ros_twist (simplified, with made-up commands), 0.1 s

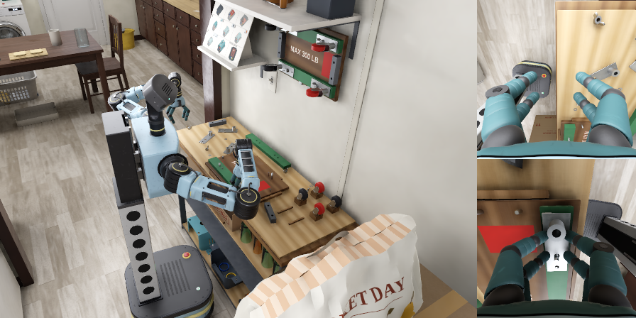R 380 -126 67, 0 0 -100, -99 -15 0, 21, tips 19 -19 131, 19 19 131, -19 19 131, -19 -18 131. L 232 450 161, 0 -1 -100, 99 14 0, 56, tips 19 36 131, 19 -36 131, -19 -36 131, -19 36 131. Base. Camera -127 -1345 1129, 31 77 -57, 93 -37 1

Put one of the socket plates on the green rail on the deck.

right_twist: {linear: {x: 0.006, y: -0.004, z: -0.002}, angular: {x: 0.00, y: 0.00, z: 0.00}}
right_gripper: {position: 0.007}
right_thumb: {thumb_x: 0.000, thumb_y: 0.000, thumb_z: 0.000}
right_index: {index_x: 0.000, index_y: 0.000, index_z: 0.000}
right_middle: {middle_x: 0.000, middle_y: 0.000, middle_z: 0.000}
right_ring: {ring_x: 0.000, ring_y: 0.000, ring_z: 0.000}
left_twist: {linear: {x: 0.000, y: 0.000, z: 0.000}, angular: {x: 0.00, y: 0.00, z: 0.00}}
left_gripper: {position: 0.056}
left_thumb: {thumb_x: 0.000, thumb_y: 0.000, thumb_z: 0.000}
left_index: {index_x: 0.000, index_y: 0.000, index_z: 0.000}
left_middle: {middle_x: 0.000, middle_y: 0.000, middle_z: 0.000}
left_ring: {ring_x: 0.000, ring_y: 0.000, ring_z: 0.000}
cmd_vel: {linear: {x: 0.000, y: 0.000}, angular: {z: 0.00}}
